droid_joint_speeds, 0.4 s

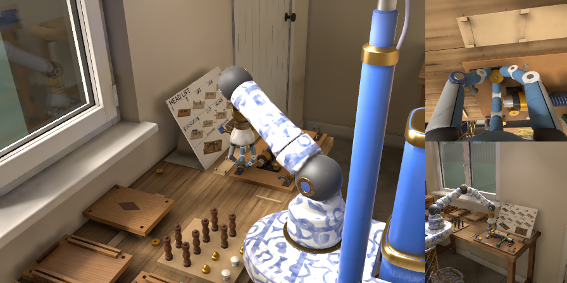R joints 19 57 -42 86 44 55 52, 434 -380 41, 0 0 -100, -59 -81 -1, 19, tips 0 -17 145, 16 7 146, -15 11 146. Torso joints 518. Base. Camera -152 901 893, 43 -77 -47, -89 -46 -5

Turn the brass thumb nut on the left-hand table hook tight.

[-0.12, 0.10, -0.23, 0.00, 0.23, 0.11, 1.02, 0.85, 0.000, -0.024, 0.008, 0.039, 0.014, 0.016, -0.032, 0.027, 0.016, 0.001, 0.000, 0.000, 0.000]
